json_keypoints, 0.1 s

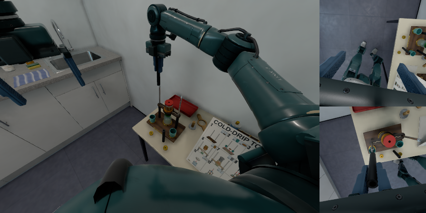R 598 -182 417, 0 0 -100, -86 -52 0, 17. L 389 152 514, 0 0 -100, 33 -94 0, 110. Base. Head -18 45. Camera 106 -26 665, 67 -22 -71, -32 -95 0
{"right": {"points": [598.5, -181.2, 537.1, 614.2, -172.2, 417.0, 582.5, -191.3, 417.2]}, "left": {"points": [388.2, 152.6, 633.5, 410.3, 91.1, 513.7, 366.8, 213.6, 513.3]}, "base": [0.0, 0.0, 0.000], "head": [-0.321, 0.784]}

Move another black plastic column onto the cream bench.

{"right": {"points": [581.8, -149.1, 517.1, 590.1, -144.6, 397.0, 573.0, -155.0, 397.1]}, "left": {"points": [388.2, 152.6, 633.7, 410.3, 91.0, 513.9, 366.9, 213.6, 513.4]}, "base": [0.1, 0.2, 0.000], "head": [-0.322, 0.783]}
